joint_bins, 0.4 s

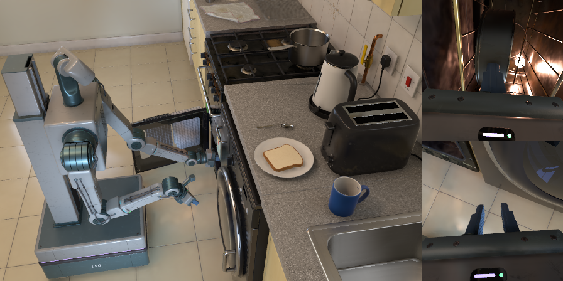R joints -2 -10 119 7 -86 -29, 509 -142 390, 49 26 -83, 45 -89 -1, 28. L joints 23 5 34 -6 26 100, 750 300 228, 99 -1 -12, 12 0 99, 0. Torso joints 331. Camera 393 -1428 1861, 12 75 -65, 99 -16 -1

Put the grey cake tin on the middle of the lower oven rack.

128 128 128 128 128 128 64 138 128 114 128 130 126 1 128
